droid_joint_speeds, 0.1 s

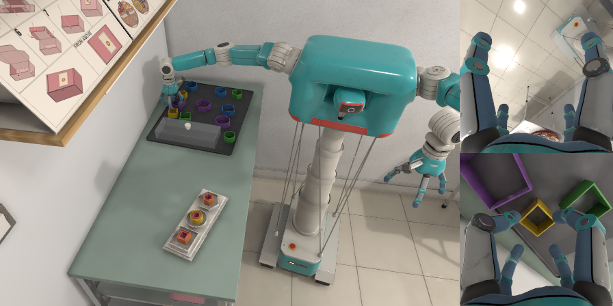R joints -41 63 39 50 79 -78 -85, -29 -825 931, 0 0 -100, 95 30 0, 56, tips 0 -35 123, 35 0 123, 0 35 123, -35 0 123. L joints 87 54 -60 94 -81 104 -31, 473 213 1224, 0 0 -100, 0 -100 0, 126, tips 0 73 123, 73 0 123, 0 -73 123, -73 0 123. Torso joints 581. Base. Camera 1215 -106 1929, -69 -22 -69, -31 95 1

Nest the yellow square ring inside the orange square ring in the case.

[0.20, -0.03, -0.14, -0.16, -0.07, 0.09, -0.06, 0.55, 0.000, 0.000, 0.000, -0.011, 0.000, 0.001, 0.000, 0.000, 0.000, 0.011, 0.000, 0.001, 0.00, -0.01, 0.00, -0.01, 0.00, 0.00, 0.00, 0.00, 0.000, 0.000, 0.000, 0.000, 0.000, 0.000, 0.000, 0.000, 0.000, 0.000, 0.000, 0.000, 0.000, 0.000, 0.000, 0.00]
